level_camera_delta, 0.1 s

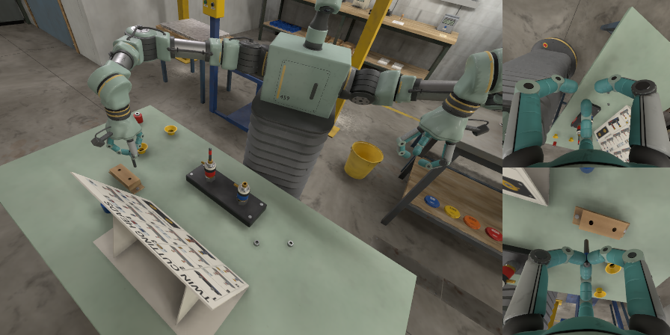R -314 556 559, 0 100 0, -63 0 78, 4, tips 0 -9 131, 9 5 132, -9 5 132. L 488 370 457, 0 100 0, 40 1 -92, 29, tips 0 22 133, 19 -11 132, -20 -11 132. Base. Camera 685, 10 71 70, 99 -13 0

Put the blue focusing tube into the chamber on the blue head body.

R560486488500500500496t500506495i491494493m510494493 L500500500500500500499t500500500i500500500m500500500 B500500500
